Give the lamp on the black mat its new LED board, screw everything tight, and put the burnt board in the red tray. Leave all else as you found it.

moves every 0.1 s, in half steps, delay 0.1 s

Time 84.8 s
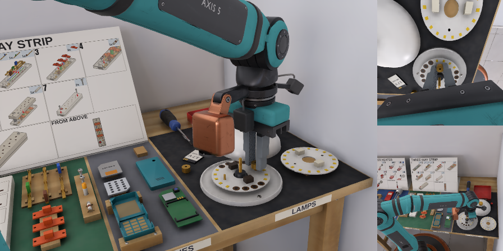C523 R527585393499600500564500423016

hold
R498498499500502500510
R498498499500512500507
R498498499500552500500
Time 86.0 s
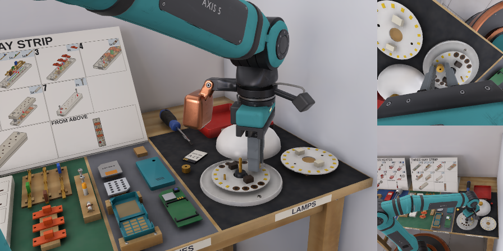C523 R527585393499600500452500412023

R499498498501654498500
R498498499502654501500
R498498499502654501500
R500498500500654500500
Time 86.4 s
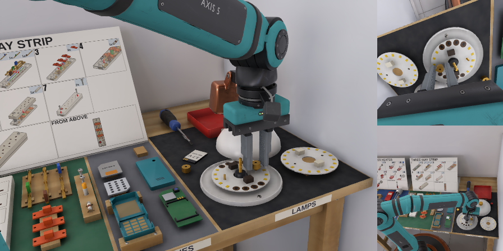C523 R527585393500600500403500477023

R501498498500654500500
R501498498500654500500
R499498498501654498500
R498498499501654498500
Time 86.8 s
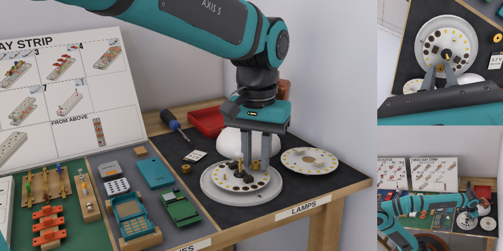C523 R527585393500600500424499564023

R498498499498654499500
R498500499500654500500
R499500498500654500500
R499498498500654500500
